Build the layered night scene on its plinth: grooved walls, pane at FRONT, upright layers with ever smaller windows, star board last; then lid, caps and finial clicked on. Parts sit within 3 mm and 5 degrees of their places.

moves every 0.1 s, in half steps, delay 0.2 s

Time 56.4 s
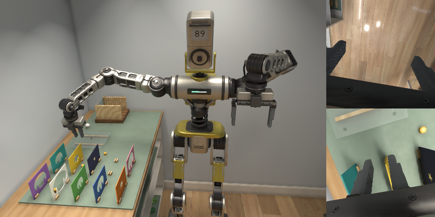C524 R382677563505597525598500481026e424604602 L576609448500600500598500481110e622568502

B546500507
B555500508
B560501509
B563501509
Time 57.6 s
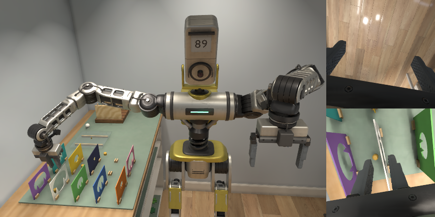C524 R373677494504597526599500487026e413604535 L574609390500600500599500487110e616568447

hold
hold
hold
hold
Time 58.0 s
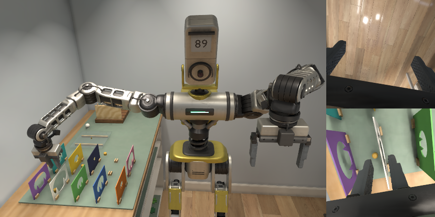C524 R373677495504597525599500487026e413604536 L574608391500600500599500487110e616568447

hold
R501516502
R501532504
R501546504
R501550504500502500500
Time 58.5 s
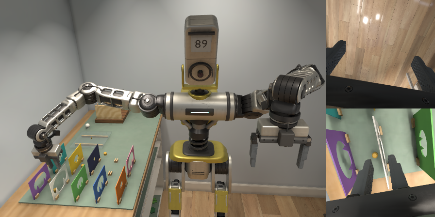C524 R373678495504597525599500487026e413604535 L574609391500600500599500487110e616568447

R501544502
R501532502
R500516500
hold
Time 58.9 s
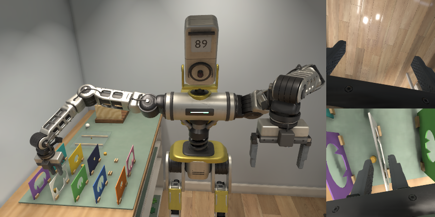C524 R373689495504597526599500486026e412606533 L574609391500600500599500487110e616568447

R500500500
R500500500501500502474
hold
R500500500500500500500
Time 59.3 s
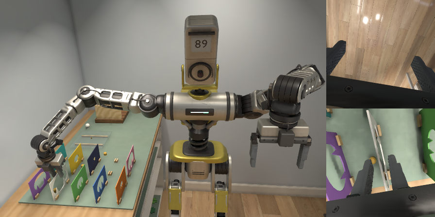C524 R373690495504597525599500486026e412606532 L574609391500600500599500487110e616568447

hold
R500496500
R500480500
R501460502
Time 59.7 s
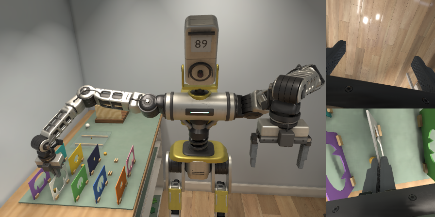C524 R373690495503597526599500486002e412606532 L574609391500600500599500487110e616568447

R497434505
R494416516500498500500
R486416539502494499500
R475426562504492499500e518474537
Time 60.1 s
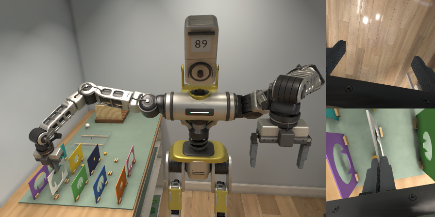C524 R373679496503597525599500486002e413603535 L574609391500600500599500487110e616568447

R467440579504490499500e518478537
R464454588504488499500
R463462593504488501500
R461466595504488501500
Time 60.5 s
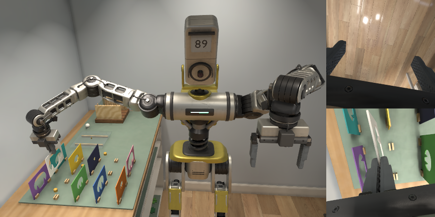C524 R366664513502596528600500494002e418596544 L574609391500600500599500487110e616568447

R461466595504488501500
R461468595504488499500
R461468593504488499500e509502516
R461468593504488501500
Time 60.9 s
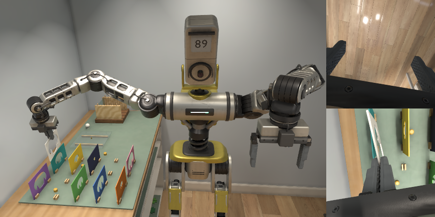C524 R359657530499595530600500502002e421593548 L574609391500600500599500487110e616568447

R464472584502488501500
R470476572502490501500
R479482551502494501500
R486488535504496501500
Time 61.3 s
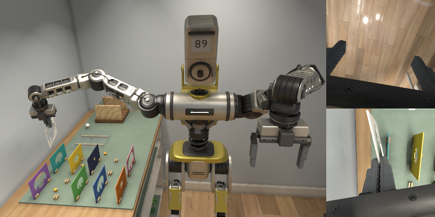C524 R351651549497595531599500510002e422593551 L574609391500600500599500487110e616568447

R492494517
R497498505500498500500
hold
R500500500500500500500
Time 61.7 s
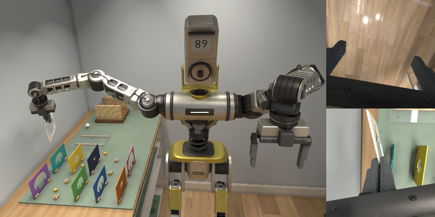C524 R349648556496594533599500513002e422593551 L574609391500600500599500487110e616568447

B499500500
B494500498
B485500494
B474500489
R501500504 B464501484
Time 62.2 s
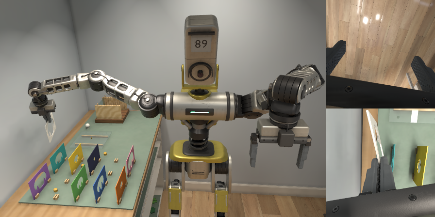C524 R349648557496594533599500513002e422593552 L573609391500600500599500487110e616568448

B455501480
R501500504 B447501477
R501500504 L499498502 B440501474
L499498502 B436502472
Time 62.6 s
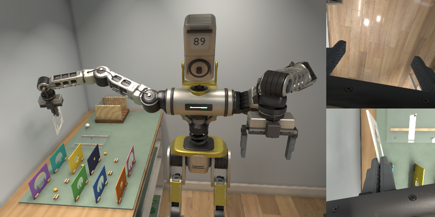C524 R353648579497594533600500509002e426593571 L570609404500600500598500482110e615568459

B433502471
B432502471
B433502471
B435502472
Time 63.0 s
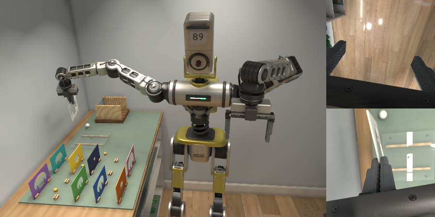C524 R363649622500594533600500500002e435593607 L565608429500600500597500474110e614568479

B439501474
B445501476
B452501479
B461501482
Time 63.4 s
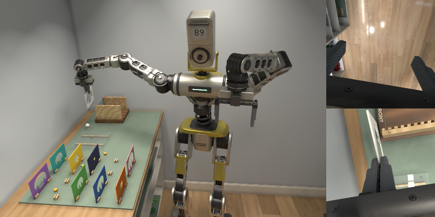C524 R377648664503594533600500492002e448593643 L562608455500600500594500466110e615568501

R499498496 L501502498 B470500487
B480500492
B491500496
hold
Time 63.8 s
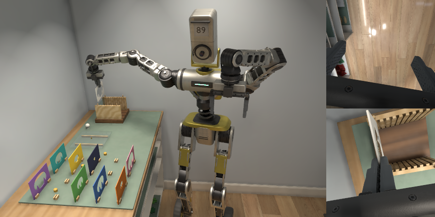C524 R388648691504594533599500487002e457593666 L561608472500600500592500461110e617568515

R499500496
hold
hold
hold
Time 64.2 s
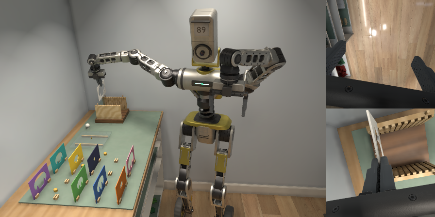C524 R389648693505594533599500486002e458593669 L561609473500600500592500461110e617568516

hold
R499510498
R497518497
R497522497
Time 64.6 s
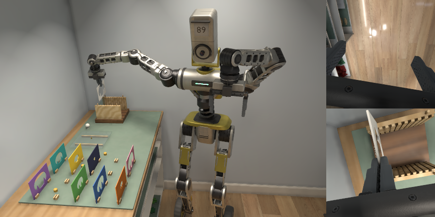C524 R389648693505594533599500486002e458593668 L561609474500600500592500461110e617568516

R497520497498500501500
R499520498
R500522500
R500520500
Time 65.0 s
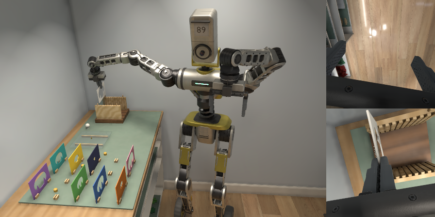C524 R389653693505594532599500486002e458595669 L561609474500600500592500461110e617568516

R499514498
R499510498
R499508496
R499512498498500501500
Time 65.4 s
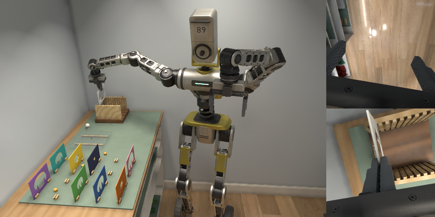C524 R389657693505595532599500486002e458596669 L561609474500600500592500461110e617568516

R500520500496500501500
R502538506494500502500
R502554508492500502500
R502568506492500500500
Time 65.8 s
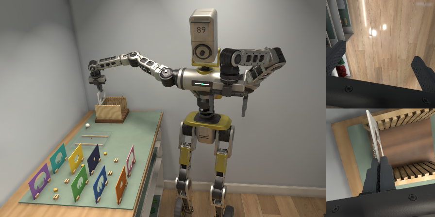C524 R389660692504595531599500486002e457597669 L561609474500600500592500461110e617568516

R501576504494500500500
R499570502
R501558502
R501540502e498522499
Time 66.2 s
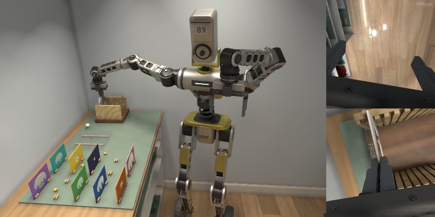C524 R389676694504597525599500486003e456605669 L561609474500600500592500461110e617568516

R500526500
R500512500
hold
hold
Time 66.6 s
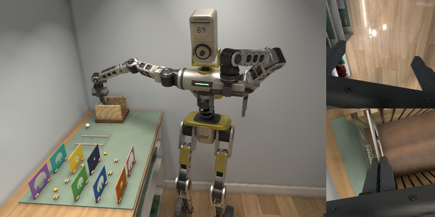C524 R389683694504597525599500486003e455608669 L561609474500600500592500461110e617569516

R498502501
hold
hold
hold
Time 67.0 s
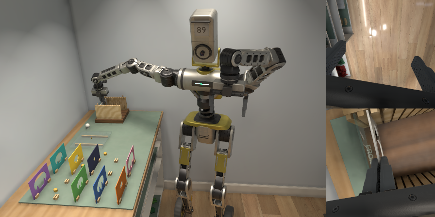C524 R389683694504597525599500486003e455608669 L561609474500600500592500461110e617568516

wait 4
R500500500500500500510
R500500500500500500507
hold
R500488500
R500470500
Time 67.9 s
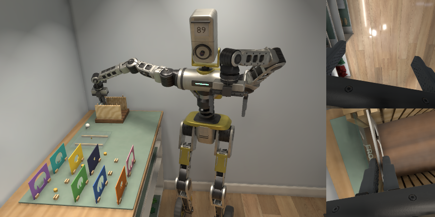C524 R389683694504597525599500486009e455608669 L561609474500600500592500461110e617568516

R501446496500498500500
R501428489500494500500
R502436468498484501500
R503462443498472499517
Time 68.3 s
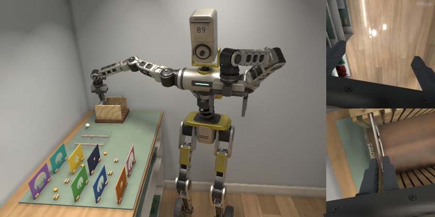C524 R389675693503597525599500487009e456605669 L561609474500600500592500461110e617568516

R503486427498464499500
R502500423498462499500e515492510
R502504423496462499500
R502506423496464499500
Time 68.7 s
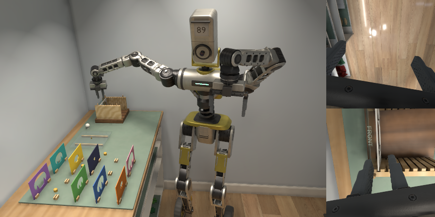C524 R389668681498597524600499508026e460598672 L561609474500600500592500461110e617568516

R504506422496464499500
R506508422498462499500
R506506422498462499500
R508506423496462499500
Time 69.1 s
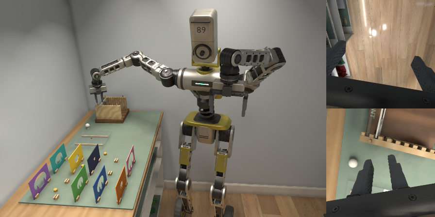C524 R390669664493598521594499535026e461597672 L561609474500600500592500461110e617568516

R512506422495462497500e495506497
R514506422497462497500e490510494
R514506422498464499500e490510494
R517506423498464499500
